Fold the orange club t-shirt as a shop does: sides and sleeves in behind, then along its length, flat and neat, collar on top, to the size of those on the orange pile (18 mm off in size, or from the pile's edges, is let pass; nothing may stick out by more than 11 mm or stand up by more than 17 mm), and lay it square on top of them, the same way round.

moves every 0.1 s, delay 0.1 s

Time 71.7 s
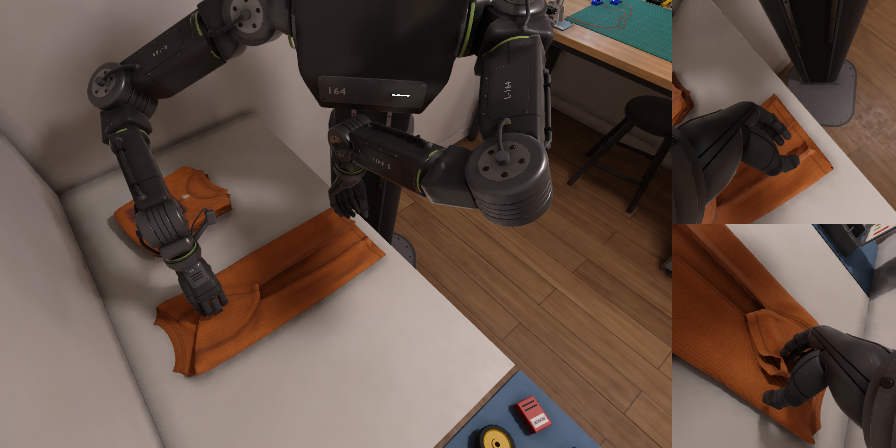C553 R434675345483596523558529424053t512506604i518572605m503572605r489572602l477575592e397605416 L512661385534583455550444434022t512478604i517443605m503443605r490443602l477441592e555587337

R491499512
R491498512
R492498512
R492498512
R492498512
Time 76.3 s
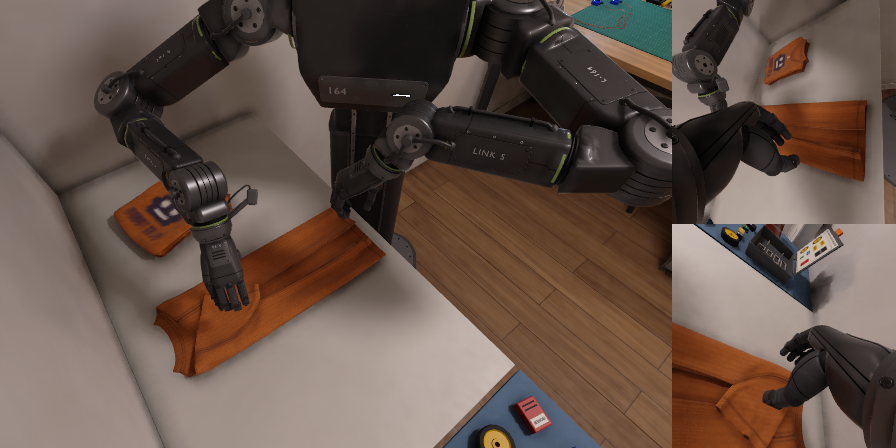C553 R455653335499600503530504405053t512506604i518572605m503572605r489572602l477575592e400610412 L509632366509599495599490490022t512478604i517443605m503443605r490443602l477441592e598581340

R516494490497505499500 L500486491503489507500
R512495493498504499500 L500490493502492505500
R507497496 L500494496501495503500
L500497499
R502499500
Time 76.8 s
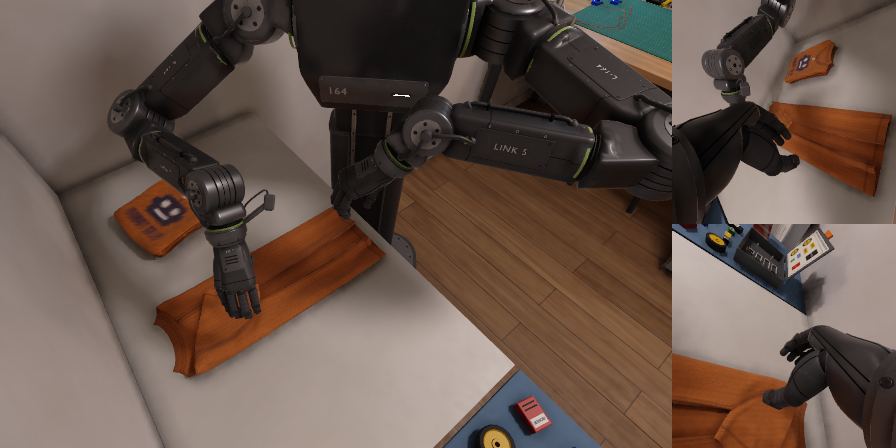C553 R461651330500600500523500403053t512506604i518572605m503572605r489572602l477575592e404615407 L508627362501600501600499504022t512478604i517443605m503443605r490443602l477441592e603581342

hold
hold
hold
B497503494
B491509484
B485516472
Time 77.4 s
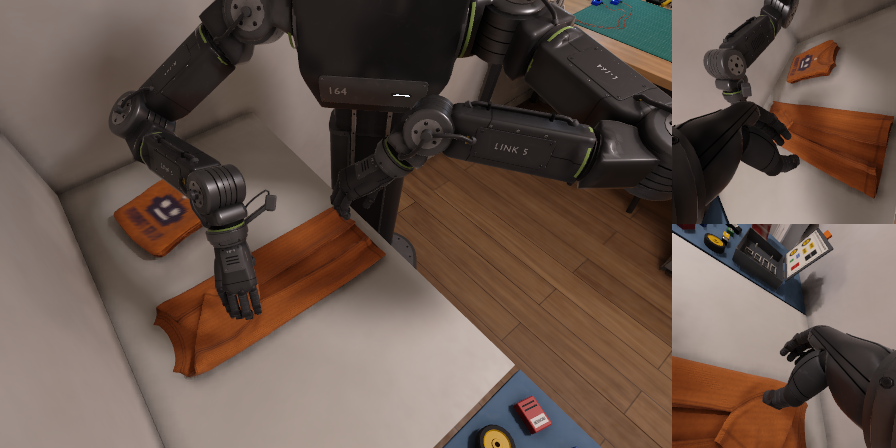C553 R461651330501600500522500402053t512506604i518572605m503572605r489572602l477575592e405616408 L508627362501600501600499505022t512478604i517443605m503443605r490443602l477441592e603581342

B480522462
B475528452
B471534443
B467538435
B464541429
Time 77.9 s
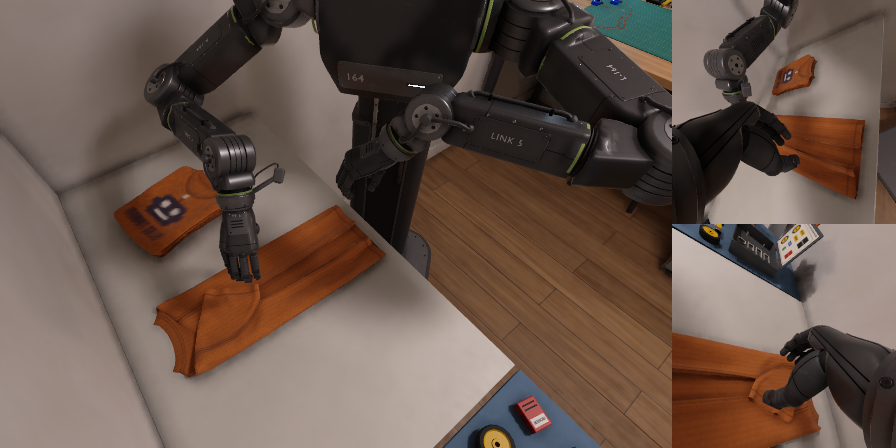C553 R461651350501600500507500400053t512506604i518572605m503572605r489572602l477575592e416616435 L512627374501600501599499489022t512478604i517443605m503443605r490443602l477441592e603581340

B462544424
B461546422
B461547421
B462546422
B463544425
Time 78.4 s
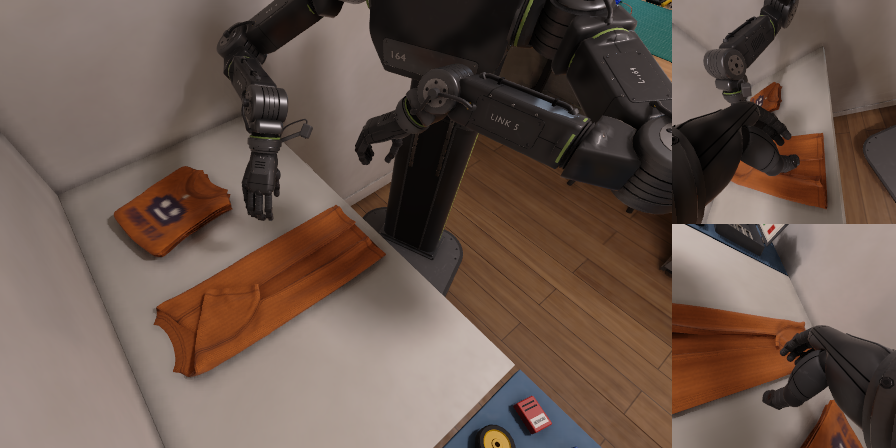C553 R467651386501600500479500402053t512506604i518572605m503572605r489572602l477575592e448616480 L522627395501600500592499462022t512478604i517443605m503443605r490443602l477441592e600581336

B464542430
B467538436
B471533443
B476528452
B481522462
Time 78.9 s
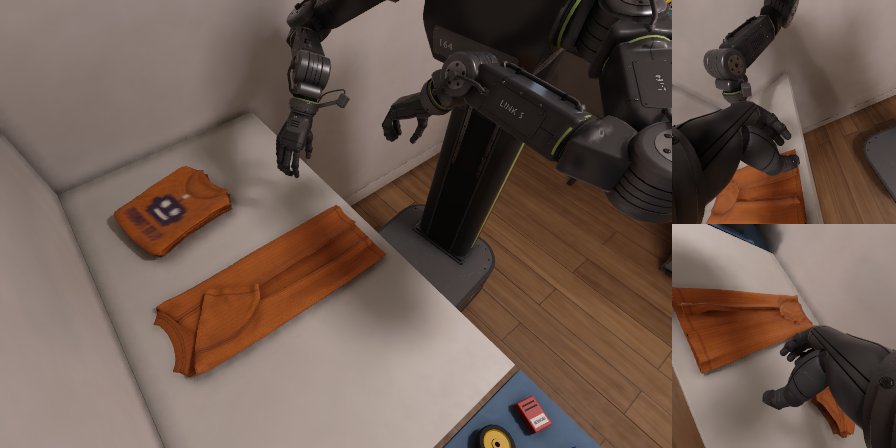C553 R481650414500600500455500411053t512506604i518572605m503572605r489572602l477575592e486616510 L537627409501600500580500439022t512478604i517443605m503443605r490443602l477441592e597581332

B486515473
B491508484
hold
hold
hold
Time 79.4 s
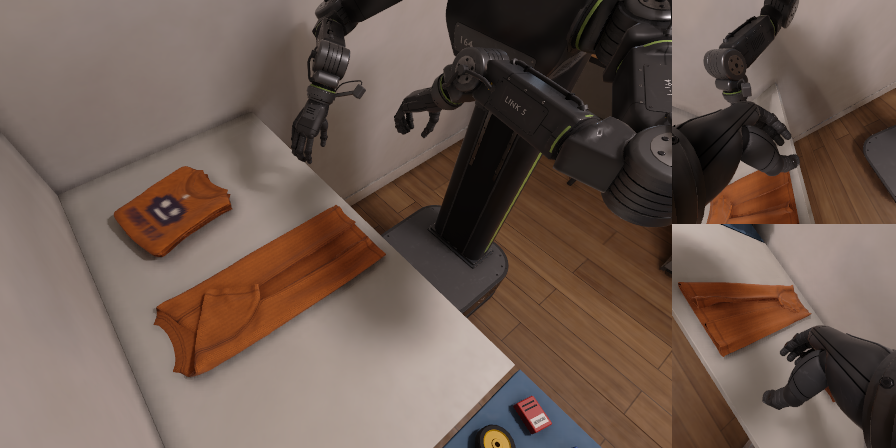C553 R487651424500600500447500415053t512506604i518572605m503572605r489572602l477575592e501616518 L542627413501600500574500433022t512478604i517443605m503443605r490443602l477441592e595581332

hold
hold
R503499499t500503500i500498500m500498500r500499500l500499500 L501501497500498500500
R502501496t500508500i500493500m500493500r500493500l500493500 L497505494500495500500
R502502493500501500500t500513500i500488500m500488500r500488500l500489500 L493509488500491500500
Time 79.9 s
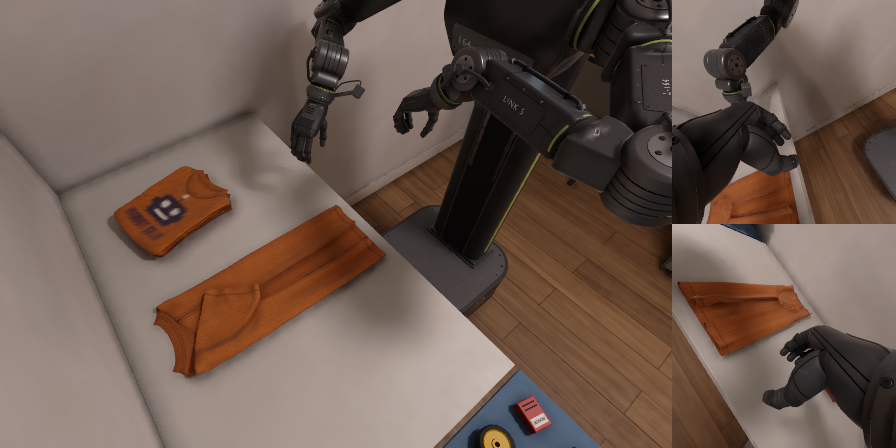C553 R487651424500600500447500415053t512507604i518571605m503572605r489572602l477574592e501616519 L542627413501600500574500433022t512478604i517443605m503443605r490443602l477441592e595581332

R503503490500502500500t500512500i500488500m500488500r500488500 L490513483500488500500
R504504487t500502500i500499500m500499500r500494500l500495499 L488516478500485500500
R505505484500502501500t501510498i500495499m500498499r500495500l500495500 L487518475500482501500
R505506483500503501500t500502500i500497500m500497500l500497500 L486519474499480501500
R505505483t500503500l500497500 L485520473499480501500
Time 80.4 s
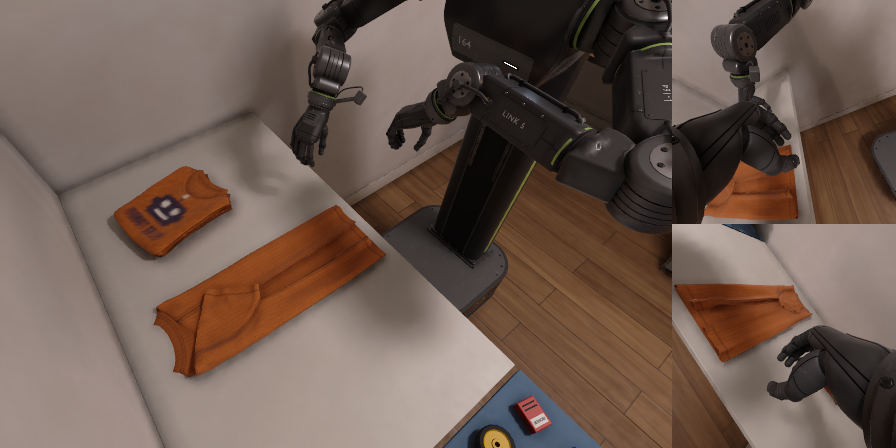C553 R488652419501600500445500416030t513519604i518561605m503562605r489559603l477562592e501619514 L538632406501600501584499446022t512478604i517443605m503443605r490443602l477441592e599584331

R505506483500503500500t500501500i500499500m500499500 L484520473499480500500
R505506484t501513497i499493498m500497499 L484521472499480500500
R504506484500503500500t500501500i500499500m500499500 L484520472499479501500
R504505484t500506499i500496499m500497500 L484521472500479501500
R505505483500503501500t499493502i500503501m500500501 L484520472500479501500
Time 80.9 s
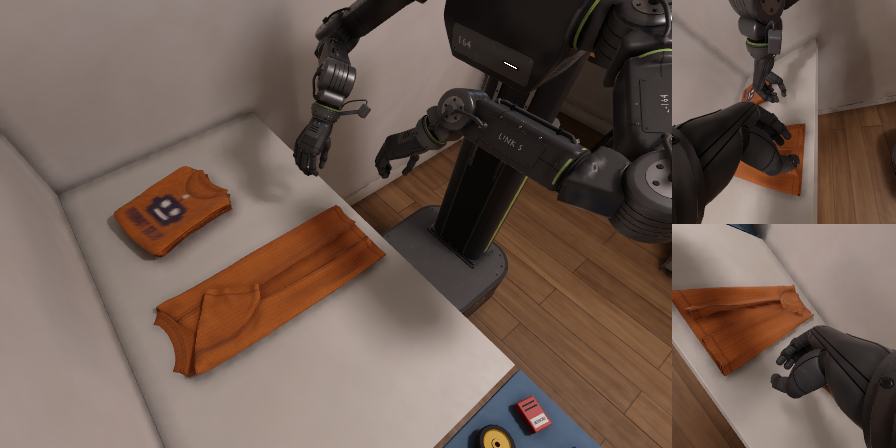C553 R489655412500600500442501418014t513529603i517553604m503556605r489557603l477559592e502623506 L531640395501600500596499472022t512478604i517443605m503443605r490443602l477441592e602590331

R505505483 L484520472500480500500e500511503
R505506483499503500500m500501500 L484520473499480500500e497511504
R505506483499503500500 L484521473499480500500e496511504
R504506484 L484521473499479501500e496512505
R504506484500502501500 L484520473499479501500
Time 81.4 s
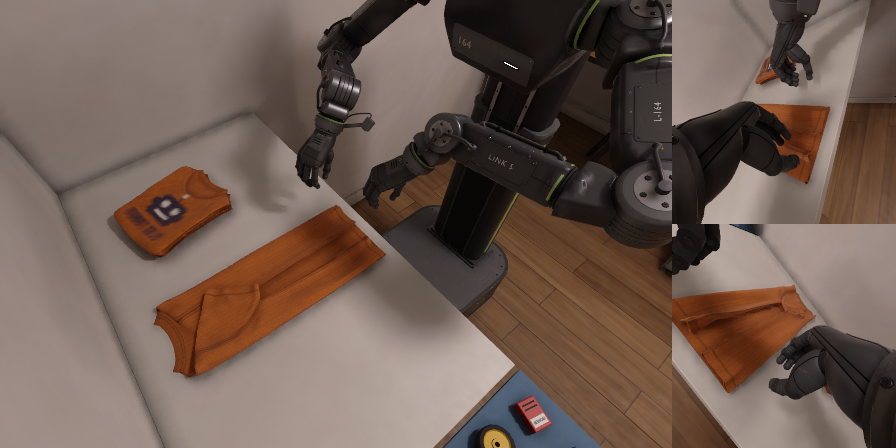C553 R490657405500600500439500421022t512522605i517556605m503556605r489557603l477559592e503627499 L524649384501600500600499500022t512478604i517443605m503443605r490443602l477441592e602595333

R504505484500503501500 L484520473499480501500
R505505484 L485520473499480501500
R504505485500503500500 L486518475499481501500
R504505486 L487516478499483501500
R503504489 L490513483500486500500
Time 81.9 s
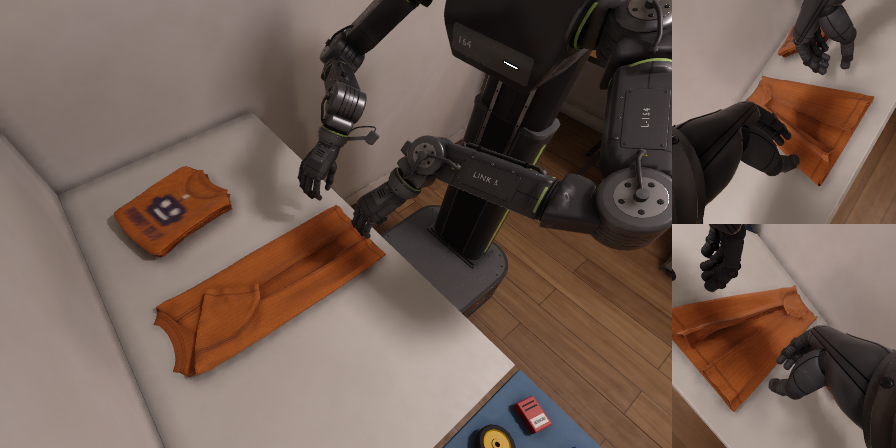C553 R492660399500600500436500423022t512522605i517556605m503557605r489557603l477559592e505629492 L517657373500600500596500528022t512478604i517443605m503443605r490443602l477441592e600600335

R503502492500501500500 L492510487500490500500
R502501496
L498502496
hold
hold
